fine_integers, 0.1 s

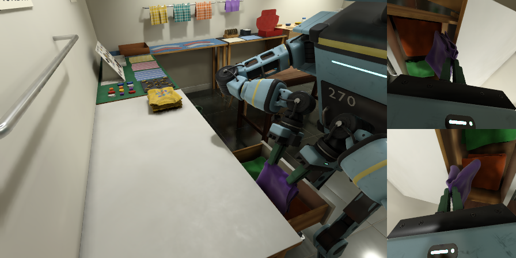R 338 -38 865, 46 18 -87, -88 0 -47, 7. L 335 50 865, 46 -18 -87, 89 1 46, 7. Base. Camera 730 351 1349, -24 -79 -56, -95 32 -5
33838,-3850,86473,-19201,18327,-2949,688,33502,4986,86463,19182,18451,2916,702,0,0,0

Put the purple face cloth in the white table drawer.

34120,-3826,85540,-18683,17612,-3954,425,33864,5051,85535,18630,17740,3873,487,25,2,4
